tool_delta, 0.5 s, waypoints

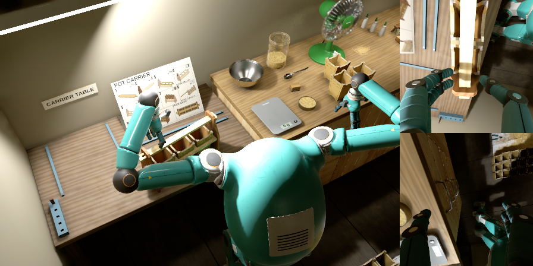R 646 1286 1193, 1 100 -1, 33 -2 -95, 126, tips 0 -76 146, 12 74 147, -12 74 147. L -205 1176 993, 0 100 1, 61 1 -79, 47, tips 0 33 145, 12 -32 146, -12 -32 147. Base. Camera 1443, -2 75 66, 100 2 0

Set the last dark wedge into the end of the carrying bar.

R500500500t500500500i500500500m500499500 L489443492503502533472t500481497i500516498m500517498 B500500500
